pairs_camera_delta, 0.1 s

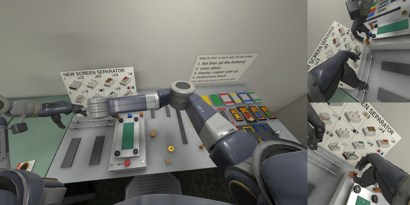R -218 57 579, -2 61 79, -12 -79 61, 24, tips 15 27 124, 23 66 125, 6 67 126, -10 41 60, -22 40 55. L -393 85 506, 0 62 78, -69 56 -45, 86, tips 15 4 125, 23 -97 126, 7 -97 125, -10 -40 66, -22 -39 60. Base. Head -6 52. Camera 623, 0 -62 -78

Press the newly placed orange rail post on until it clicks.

R: position x=+0 y=-1 z=-3 rotation rx=-0.1 ry=+1.1 rz=-0.9 grip=+1 thumb thumb_x=+0 thumb_y=+0 thumb_z=+0 index index_x=+0 index_y=+1 index_z=+1 middle middle_x=+0 middle_y=+0 middle_z=+0 ring ring_x=+0 ring_y=-1 ring_z=+3 little little_x=+0 little_y=+0 little_z=+3 | L: position x=+0 y=+0 z=+0 grip=-1 thumb thumb_x=+0 thumb_y=+0 thumb_z=+0 index index_x=+0 index_y=+0 index_z=+0 middle middle_x=+0 middle_y=+1 middle_z=+0 ring ring_x=+0 ring_y=+0 ring_z=+0 little little_x=+0 little_y=+0 little_z=+0 | base forward=+0 left=+0 turn_left=+0.0
